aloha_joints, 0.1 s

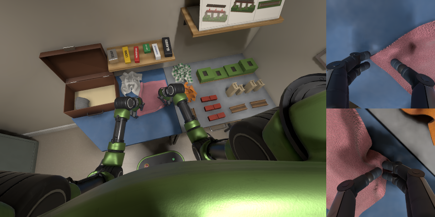R joints -7 -1 95 26 -63 136, 508 -128 17, 0 0 -100, -71 -71 0, 0, tips 0 -6 141, 12 11 144, -12 9 144. L joints -18 -2 98 19 -65 147, 471 63 27, -4 4 -100, 66 -75 -6, 40, tips 0 29 146, 12 -28 147, -12 -28 146. Torso joints 686. Base. Camera 90 -14 869, 40 -10 -91, -24 -97 0
[-0.315, -0.031, 1.719, 0.338, -1.140, 2.557, 0.31, 0.000, 0.029, 0.146, 0.012, -0.028, 0.147, -0.012, -0.028, 0.146, -0.115, -0.009, 1.653, 0.459, -1.103, 2.377, 0.00, 0.000, -0.006, 0.141, 0.012, 0.011, 0.144, -0.012, 0.009, 0.144, 0.686, 0.000, 0.000, 0.000]

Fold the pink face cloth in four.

[-0.343, 0.013, 1.662, 0.346, -1.112, 2.552, 0.31, 0.000, 0.028, 0.146, 0.012, -0.028, 0.147, -0.012, -0.029, 0.146, -0.115, -0.010, 1.647, 0.462, -1.097, 2.374, 0.00, 0.000, 0.011, 0.132, 0.012, -0.007, 0.136, -0.012, -0.005, 0.138, 0.686, 0.000, 0.000, 0.000]
